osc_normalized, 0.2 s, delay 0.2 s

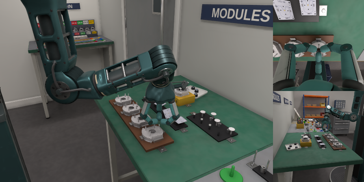R 333 -116 54, 0 0 -100, -65 -76 0, 12, tips 0 -14 136, 12 7 136, -12 7 136. Base. Camera -45 -535 429, 52 75 -42, 82 -58 -2

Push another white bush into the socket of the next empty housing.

[0.035, -0.007, 0.033, 0.000, 0.000, -0.049, 0.83, 0.000, 0.000, 0.000, 0.000, 0.000, 0.000, 0.000, 0.000, 0.000, 0.000, 0.000, 0.000]
